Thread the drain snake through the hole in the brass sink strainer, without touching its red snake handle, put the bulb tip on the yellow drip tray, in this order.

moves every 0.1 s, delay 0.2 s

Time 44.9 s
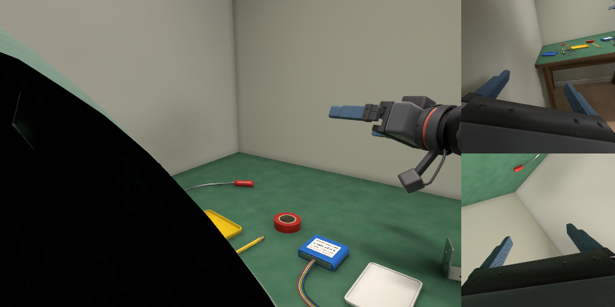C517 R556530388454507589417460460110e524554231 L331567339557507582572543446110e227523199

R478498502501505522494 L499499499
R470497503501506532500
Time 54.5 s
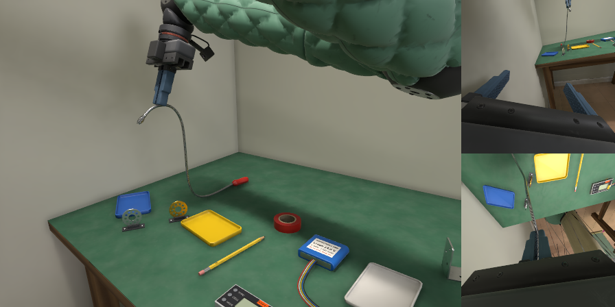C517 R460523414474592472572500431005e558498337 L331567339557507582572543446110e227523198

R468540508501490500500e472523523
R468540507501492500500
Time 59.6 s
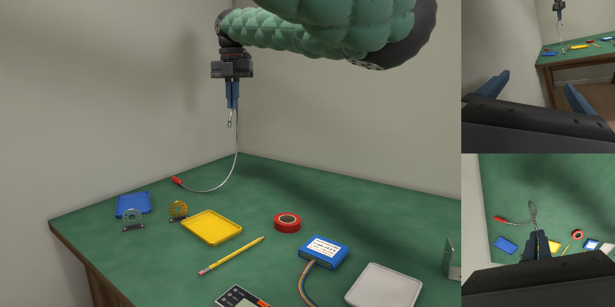C517 R502531468498600495595500470005e550489354 L331567339557507582572543446110e227523198

R531454522510500497500
R529457521509500496500
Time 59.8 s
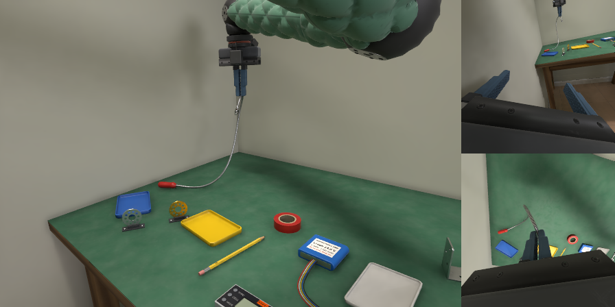C517 R508522473500600501596500471005e551486354 L331567339557507582572543446110e227523198

R530456522510500496500e499484507
R529457521510500497500e499484507
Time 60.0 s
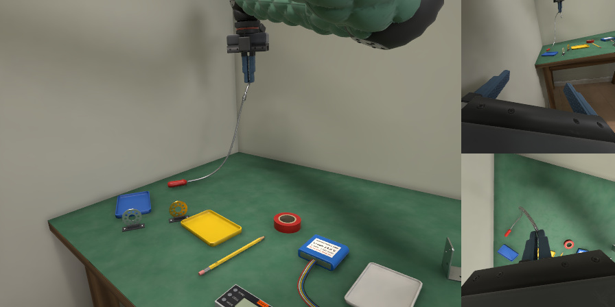C517 R515513478502600508596501471005e552483355 L331567339557507582572543446110e227523198

R528459519509500497500
R525463516508500497500
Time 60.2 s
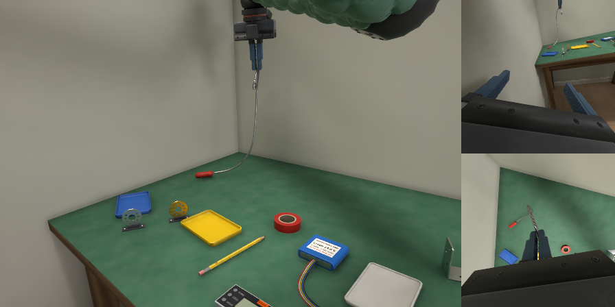C517 R521505482504599514596500471005e552479356 L331567339557507582572543446110e227522198

R518472512506500498500
R511482507504500499500
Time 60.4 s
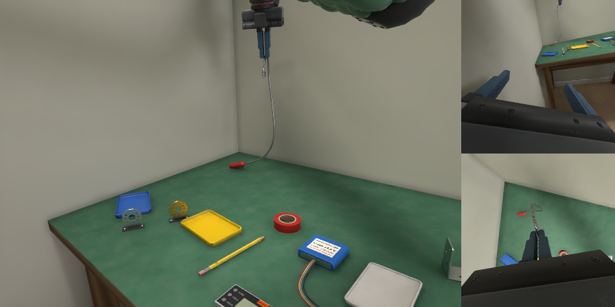C517 R527497487506598520596500471005e552476357 L331567339557507582572543446110e227522198

R504490503
hold
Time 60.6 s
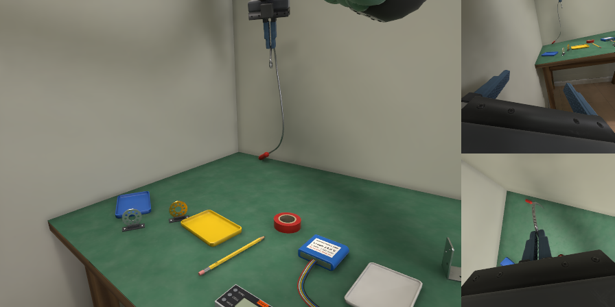C517 R532491490507597525596500471005e552474357 L331567339557507582572543446110e227522198

hold
hold
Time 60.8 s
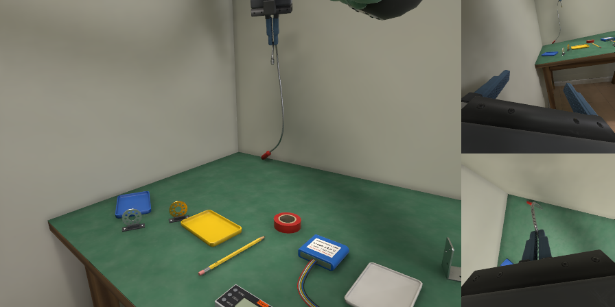C517 R533489491508596526596500471005e552474358 L331567339557507582572543446110e227522198

hold
hold
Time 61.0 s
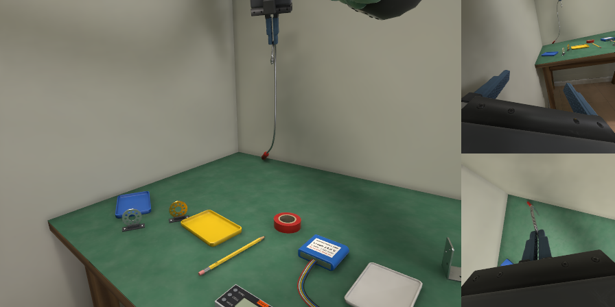C517 R533489491508596526596500471005e552474358 L331567339557507582572543446110e227522198

hold
R499497498
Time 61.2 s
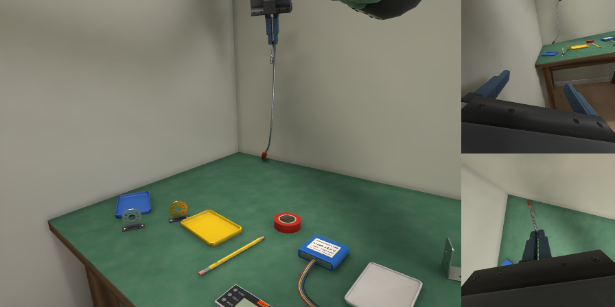C517 R533489491508596526596500471005e552474358 L331567339557507582572543446110e227522198

hold
hold
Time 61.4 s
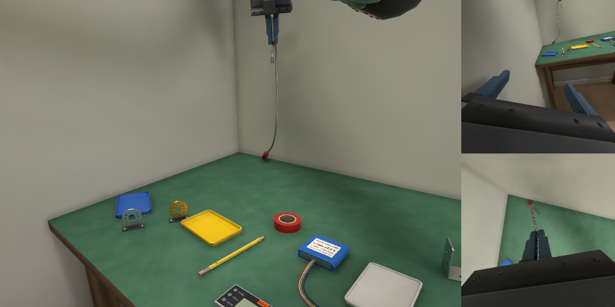C517 R533489491508596526596500471005e552474358 L331567339557507582572543446110e227522198

hold
hold
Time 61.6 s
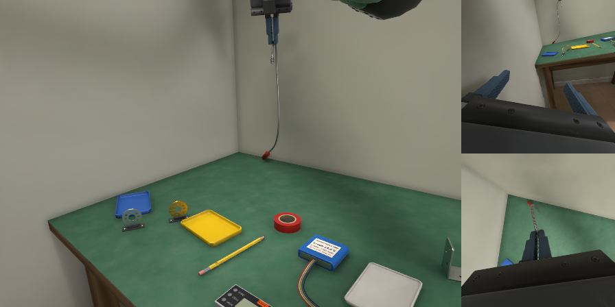C517 R533489491508596526596500471005e552474358 L331567339557507582572543446110e227522198

hold
hold
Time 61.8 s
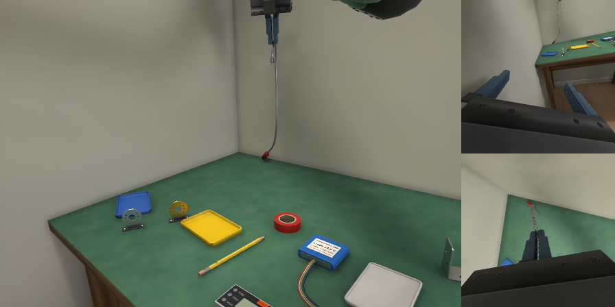C517 R533489491508596526596500471005e552474358 L331567339557507582572543446110e227522198

hold
hold
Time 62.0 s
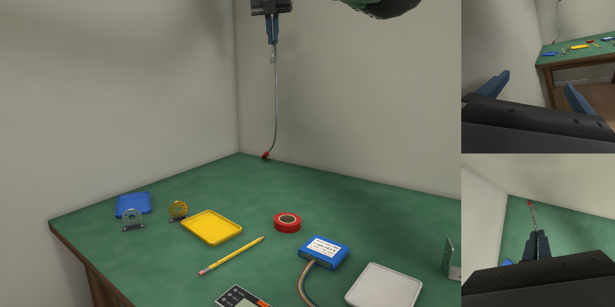C517 R533489491508596526596500471005e552474358 L331567339557507582572543446110e227522198

hold
R495503496500500500500
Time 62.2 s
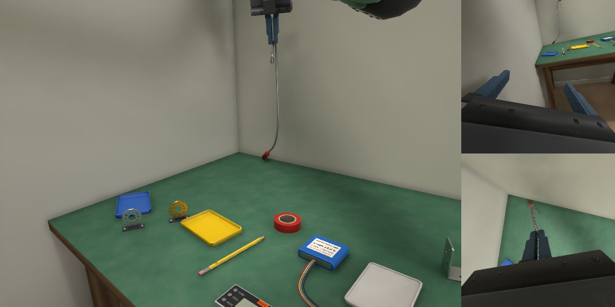C517 R533489491508596526596500471005e552474358 L331567339557507582572543446110e227522198

R490509493498500500500
R482518488496499501500
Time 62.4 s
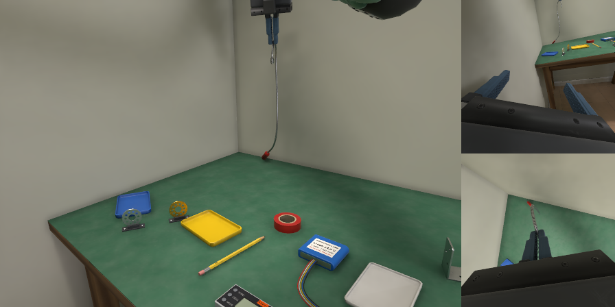C517 R533489491508596526596500471005e552474358 L331567339557507582572543446110e227522198

R475525484494499502500
R471532481493499502500
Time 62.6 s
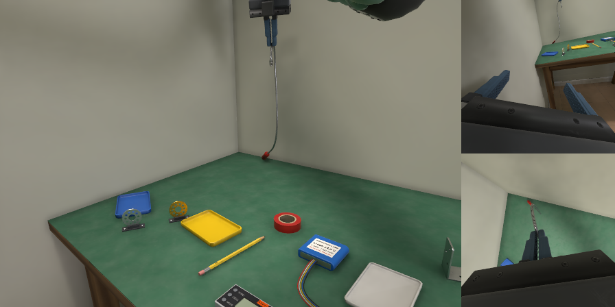C517 R531491490508596525596500471005e552475357 L331567339557507582572543446110e227522198

R468536480492499502500
R467536480492498502500
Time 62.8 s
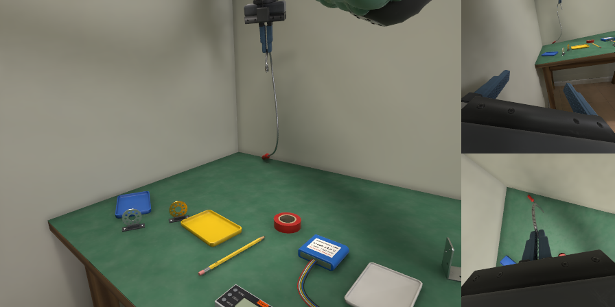C517 R527496487506597521596500472005e552477357 L331567339557507582572543446110e227522198

R467536479492498502500e494514502
R467536478492498502500e494514502
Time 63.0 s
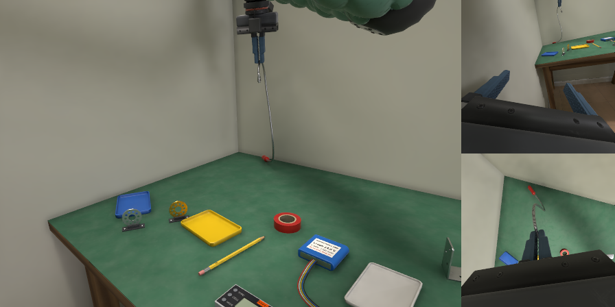C517 R520504483505599516596500473005e552480356 L331567339557507582572543446110e227522198

R467535479492499502500e492514504
R466536479492499502500e490518504
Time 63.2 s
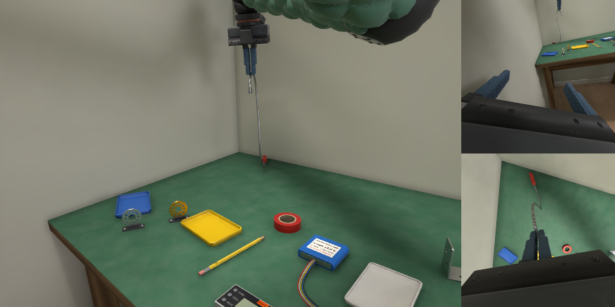C517 R513512479504599510597499474005e551482356 L331567339557507582572543446110e227522198

R467536480492499502500
R467536479492499502500
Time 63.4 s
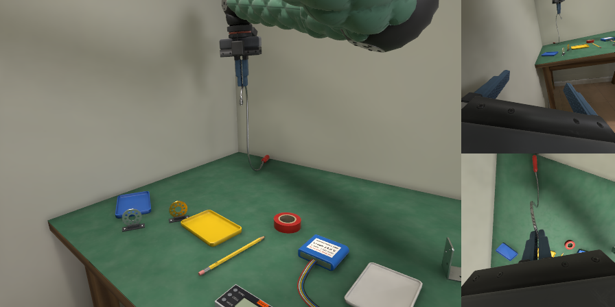C517 R507520475502600505597499475005e551485356 L331567339557507582572543446110e227523198

R467536479492498502500
R466536479492498502500
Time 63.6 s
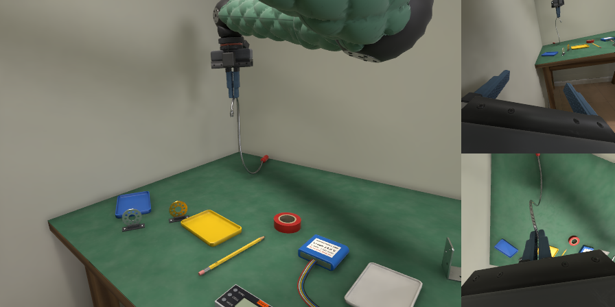C517 R500528471501600499597499476005e549489356 L331567339557507582572543446110e227523198

R467536479492499503500
R467536479492499502500
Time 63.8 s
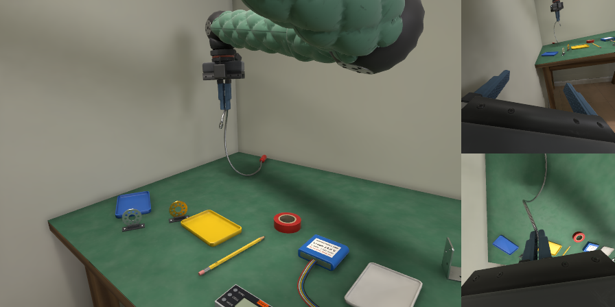C517 R493535467499600493597499477005e547492356 L331567339557507582572543446110e227523198

R467537479492499502500
R467536479492498502500
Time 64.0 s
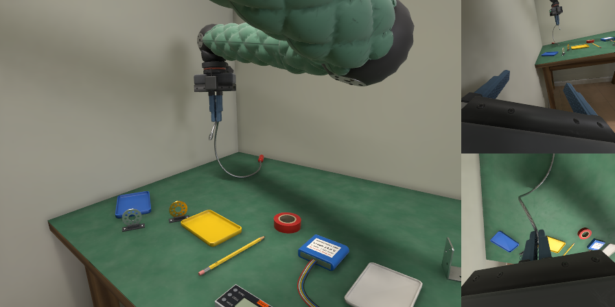C517 R487543463498599488598500478005e545496357 L331567339557507582572543446110e227523198

R468537479492499502500e483520506
R469536479492499502500
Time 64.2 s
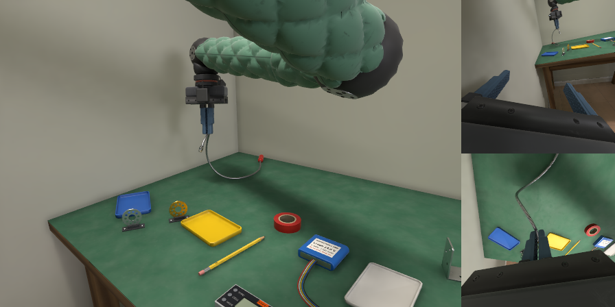C517 R480551459497598482598500479005e542501358 L331567339557507582572543446110e227523198

R470536479492500502500
R472536479492501502500
